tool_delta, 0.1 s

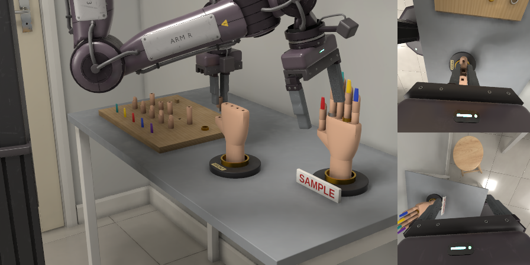R 213 322 1009, 24 97 -1, -65 16 -74, 110. L 43 427 1441, 0 100 0, 84 0 54, 16. Base. Camera 1346, -1 34 94, 100 2 0

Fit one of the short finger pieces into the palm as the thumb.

R500500500 L500500509500500500484 B500500500
